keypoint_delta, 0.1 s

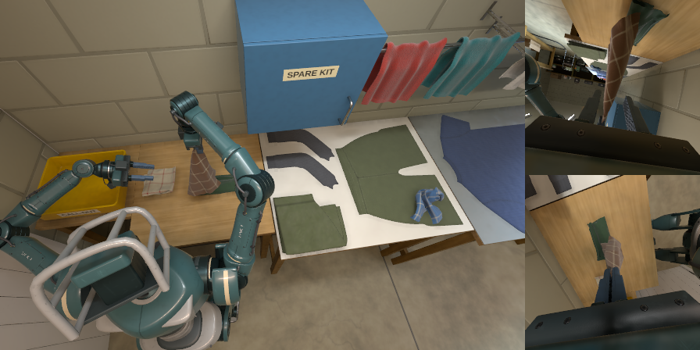R -206 687 487, -1 100 0, 9 0 -100, 2. L -416 802 455, 92 37 14, -15 0 99, 40. Base. Camera 1080, 2 87 49, 100 -2 0

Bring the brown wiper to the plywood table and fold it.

R500500500500500495499499504 L500539494506476505508476506
